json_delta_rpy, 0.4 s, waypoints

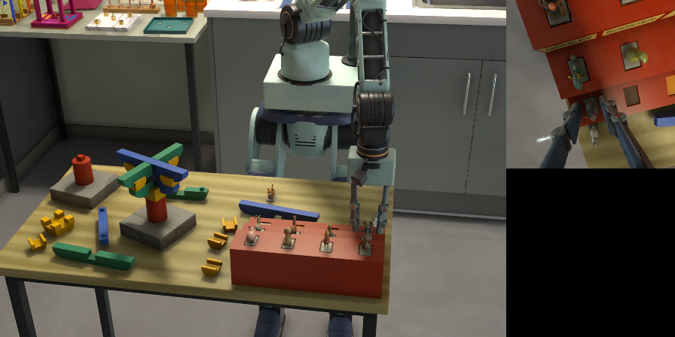R 544 202 54, 0 0 -100, 0 -100 0, 36. Base. Camera 1847 224 927, -85 -18 -49, -19 98 -3

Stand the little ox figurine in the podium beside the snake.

{"arm": {"position": {"x": 0.0, "y": -0.1, "z": 18.1}, "rotation": {"roll": 0.0, "pitch": -0.1, "yaw": 0.9}}, "base": {"forward": 0.0, "left": -0.3, "turn_left": 0.0}}
